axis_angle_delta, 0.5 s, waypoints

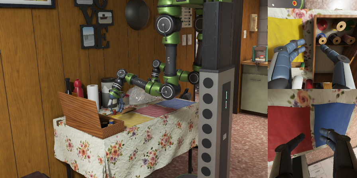R 466 -210 118, -2 -31 -95, -7 -95 31, 39, tips 0 -29 145, 12 27 147, -12 27 147. L 419 335 119, 0 0 -100, 15 99 0, 40, tips 0 29 146, 12 -29 147, -12 -27 147. Base. Camera -782 1545 647, 64 -74 -22, -76 -65 -3

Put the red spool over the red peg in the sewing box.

right position: 0.0 0.0 0.0; gripper: 4.0; thumb: 0.0 0.0 0.0; index: 0.0 0.0 0.0; middle: 0.0 0.0 0.0
left position: 15.6 -14.3 -0.5; rotation: -0.01 0.01 -1.00 16.8; gripper: 4.4; thumb: 0.0 0.1 0.0; index: 0.0 -0.1 0.0; middle: 0.0 -0.2 0.0
